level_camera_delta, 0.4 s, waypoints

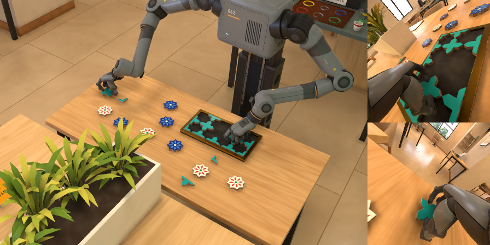R -346 1357 1705, 0 100 0, -81 -1 58, 24, tips 17 18 108, 27 75 109, 6 44 75, -13 40 67. L 273 1348 1366, 1 100 2, 91 -2 40, 19, tips 16 -22 108, 26 -71 109, 6 -45 63, -14 -43 56. Base. Camera 1364, 2 67 74, 100 -3 0

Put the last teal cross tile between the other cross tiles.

R500500500500500500480t502510498i500491498m500500497r500500497 L500496500500500500504t500503500i500497500m500500500r500500500 B500500500
